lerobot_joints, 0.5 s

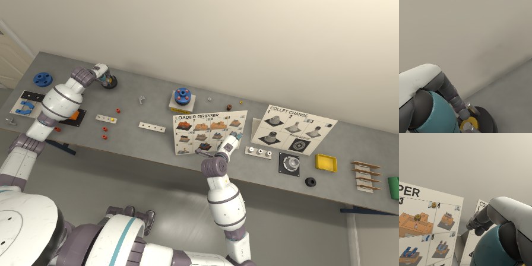R joints 4 65 19 134 24 -81 60, 568 -517 246, 30 -17 -94, 81 -48 35, 119, tips 21 -14 152, 30 130 154, 6 130 155. L joints 58 34 -32 90 23 -73 31, 865 295 105, 13 6 -99, -99 -9 -13, 8, tips 22 -38 153, 24 -79 155, 8 -54 92. Torso joints 520. Base. Camera 231 -329 1169, 37 -3 -93, 20 -97 11
{"right_j1.pos": 4.0, "right_j2.pos": 64.7, "right_j3.pos": 18.9, "right_j4.pos": 133.9, "right_j5.pos": 24.4, "right_j6.pos": -80.7, "right_j7.pos": 59.6, "right_grip.pos": 100, "right_thumb_x.pos": 21.3, "right_thumb_y.pos": -13.5, "right_thumb_z.pos": 151.9, "right_index_x.pos": 29.9, "right_index_y.pos": 129.6, "right_index_z.pos": 153.6, "right_middle_x.pos": 5.8, "right_middle_y.pos": 130.3, "right_middle_z.pos": 154.5, "left_j1.pos": 58.3, "left_j2.pos": 33.9, "left_j3.pos": -31.5, "left_j4.pos": 89.8, "left_j5.pos": 22.7, "left_j6.pos": -72.9, "left_j7.pos": 30.9, "left_grip.pos": 7, "left_thumb_x.pos": 21.5, "left_thumb_y.pos": -38.0, "left_thumb_z.pos": 153.1, "left_index_x.pos": 23.6, "left_index_y.pos": -78.7, "left_index_z.pos": 154.8, "left_middle_x.pos": 8.4, "left_middle_y.pos": -54.4, "left_middle_z.pos": 92.4, "t1.pos": 519.7, "forward.pos": 0.0, "left.pos": 0.0, "turn_left.pos": 0.0}

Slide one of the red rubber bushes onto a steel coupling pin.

{"right_j1.pos": 4.0, "right_j2.pos": 64.7, "right_j3.pos": 18.8, "right_j4.pos": 133.9, "right_j5.pos": 24.4, "right_j6.pos": -80.7, "right_j7.pos": 59.6, "right_grip.pos": 100, "right_thumb_x.pos": 21.3, "right_thumb_y.pos": -13.4, "right_thumb_z.pos": 152.0, "right_index_x.pos": 30.0, "right_index_y.pos": 129.5, "right_index_z.pos": 153.6, "right_middle_x.pos": 5.7, "right_middle_y.pos": 130.2, "right_middle_z.pos": 154.5, "left_j1.pos": 60.5, "left_j2.pos": 34.1, "left_j3.pos": -30.8, "left_j4.pos": 91.1, "left_j5.pos": 24.1, "left_j6.pos": -76.3, "left_j7.pos": 30.1, "left_grip.pos": 7, "left_thumb_x.pos": 21.5, "left_thumb_y.pos": -37.9, "left_thumb_z.pos": 153.2, "left_index_x.pos": 23.5, "left_index_y.pos": -79.3, "left_index_z.pos": 154.8, "left_middle_x.pos": 8.3, "left_middle_y.pos": -54.4, "left_middle_z.pos": 92.6, "t1.pos": 519.7, "forward.pos": 0.0, "left.pos": -0.1, "turn_left.pos": 0.0}
